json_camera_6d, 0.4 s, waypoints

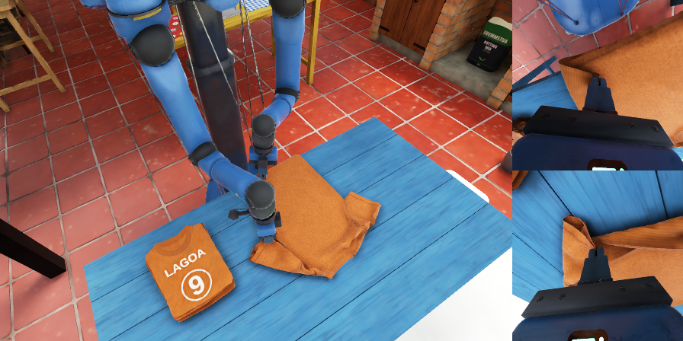R 38 212 911, 12 67 73, -10 -73 68, 3. L 25 16 1073, 1 71 71, 100 4 -5, 2. Base. Camera 1676, -7 -61 -79
{"right": {"position": [0.038, 0.212, 0.911], "rotation": [-0.987, 0.156, 0.021, -0.100, -0.725, 0.681], "gripper": 0.003}, "left": {"position": [0.025, 0.016, 1.073], "rotation": [0.064, -0.704, 0.707, 0.998, 0.038, -0.052], "gripper": 0.002}, "base": [0.000, 0.000, 0.000]}

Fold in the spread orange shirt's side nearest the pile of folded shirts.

{"right": {"position": [0.036, 0.210, 0.907], "rotation": [-0.987, 0.156, 0.026, -0.096, -0.720, 0.688], "gripper": 0.000}, "left": {"position": [0.025, 0.013, 1.071], "rotation": [0.061, -0.694, 0.718, 0.998, 0.037, -0.049], "gripper": 0.000}, "base": [0.000, 0.000, 0.000]}
